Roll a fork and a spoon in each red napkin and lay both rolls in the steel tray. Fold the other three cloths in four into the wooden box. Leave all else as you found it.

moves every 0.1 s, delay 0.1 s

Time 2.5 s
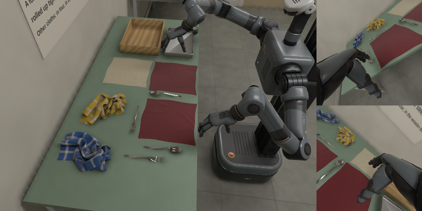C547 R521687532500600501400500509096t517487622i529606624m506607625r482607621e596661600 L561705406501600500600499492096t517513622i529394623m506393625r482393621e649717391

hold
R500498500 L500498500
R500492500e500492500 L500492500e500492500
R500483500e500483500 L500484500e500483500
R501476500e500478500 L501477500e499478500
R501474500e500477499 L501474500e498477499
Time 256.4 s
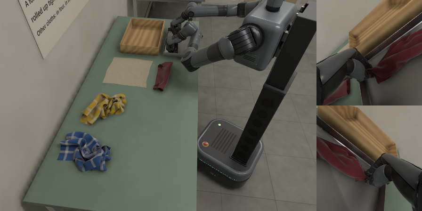C547 R533736659500600500401500512000t517536625i524552625m506551625r486542556e639673624 L524736600500600500599500487000t516463625i524449625m506453625r486457557e544687505

R501494500 L502494499t501489497i499506498m500503498
R501494501 L502494500r500500501
R501494501 L502494500
R502494500 L502494500
R502494500 L502494499
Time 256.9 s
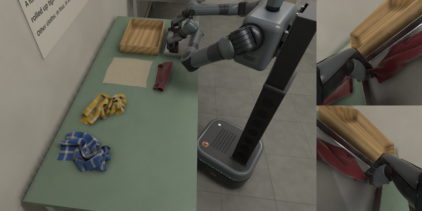C547 R534732659500600500401500512000t517536625i524552625m506551625r486543557e641672625 L526733599500600500599500487000t516463625i524449625m506452625r486457557e543686505

R501494500 L502494499t501488497
R501495500 L501495499
R501496500 L501496500i499507497
R501498500 L501497500
hold
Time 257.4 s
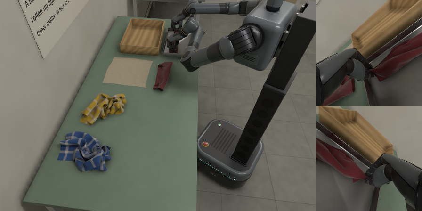C547 R535730659500600500401500512000t517536625i524552625m506551625r486543557e642671626 L526730599500600500599500487000t516463625i524448625m506452625r486457558e543686505

Lt501491497i499507498m500503499r500501501
hold
Lr500501502
hold
hold
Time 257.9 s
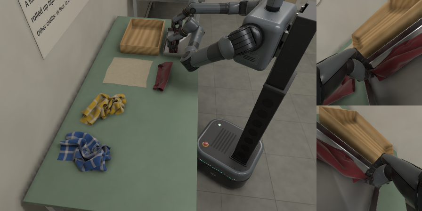C547 R535730659500600500401500512000t517536625i524552625m506551625r486543557e642671626 L526730599500600500599500487000t516463625i524449625m506452625r487458559e543686505

hold
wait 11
R501498500500500499500 L501499499500500499500
R502497500500500497500 L502497499500500498500
R503495500499500496500 L503495499500500496500
R504494499499500495500 L504494499499500495500
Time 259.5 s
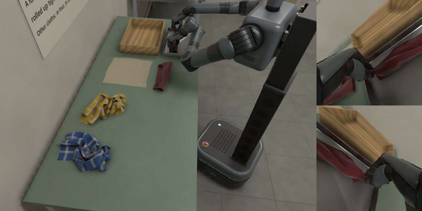C547 R535729659503600500401503512000t517536625i524552625m506551625r486543557e641670626 L527729599502600500599498487000t516463625i524449625m506452625r487459560e543686504

R504493500500500494500 L504494499499500494500
R504493500500500494500 L505493500499501494500
R504493500499500494500 L505493499499500494500
R504493499499500494500 L505493499499500494500
R504494499499500494500 L504494499499500494500
